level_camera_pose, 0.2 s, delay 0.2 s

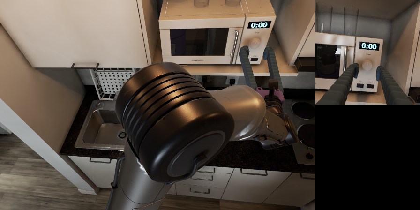R 347 570 713, 18 11 98, 98 2 -19, 62. Camera 1273, -8 77 64, 99 10 0
R587643428518511598598502481062

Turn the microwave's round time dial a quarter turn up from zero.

R589642439513502599599501487062
